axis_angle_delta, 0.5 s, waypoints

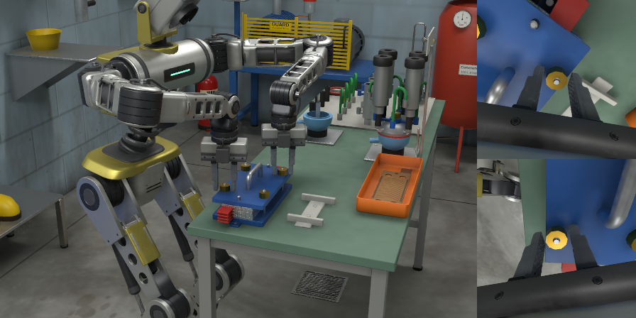R 311 -67 59, 0 0 -100, 84 54 0, 33. L 369 106 60, 0 0 -100, 80 60 0, 33. Base. Camera 1244 -1231 708, -57 74 -36, 80 61 0

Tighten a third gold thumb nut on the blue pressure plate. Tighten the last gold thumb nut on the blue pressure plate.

right position: 0.0 0.0 0.1; rotation: 0.01 0.00 1.00 65.4
left position: 0.0 0.0 0.0; rotation: 0.00 0.00 1.00 66.0
base: 0.0 0.0 0.0
